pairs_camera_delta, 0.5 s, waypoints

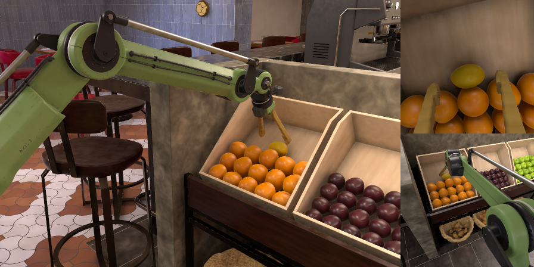R 269 11 1353, 36 70 61, 70 23 -67, 96. Camera 1424, 0 -95 -33

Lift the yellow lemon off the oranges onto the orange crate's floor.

position x=-28 y=-54 z=-46
